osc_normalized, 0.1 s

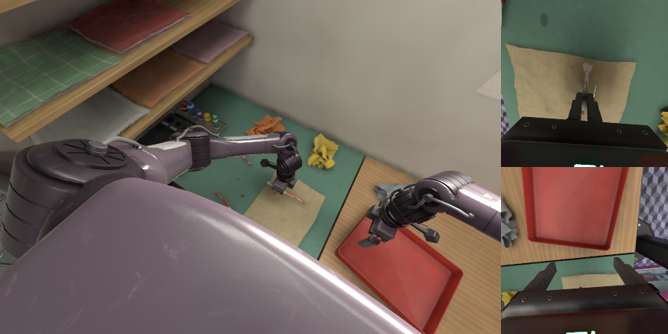R 460 -182 182, 0 0 -100, -100 0 0, 110. L 470 133 63, -1 0 -100, 100 4 -1, 9. Base. Head 35 59. Camera 112 38 839, 41 29 -86, 57 -82 0

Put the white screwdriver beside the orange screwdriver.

[0.000, 0.000, 0.000, 0.000, 0.000, 0.000, -1.00, 0.018, -0.096, -0.050, 0.005, -0.003, -0.025, 0.88, 0.000, 0.000, 0.000, 0.000, 0.000]
